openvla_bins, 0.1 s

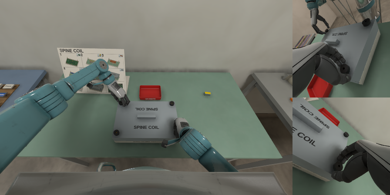R 148 170 572, 0 60 80, 17 -79 59, 34, tips 15 22 124, 23 71 125, 7 71 125. L -145 27 679, 0 60 80, -85 -43 32, 34, tips 15 -22 124, 24 -71 125, 6 -72 126. Base. Head 0 53. Camera 667, 0 -60 -80

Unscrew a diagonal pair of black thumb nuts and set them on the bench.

128 128 128 128 128 128 86 128 130 128 128 127 128 128 126 128 128 128 128 128 128 128 87 128 126 128 128 129 128 128 130 128 128 128 128 128 128
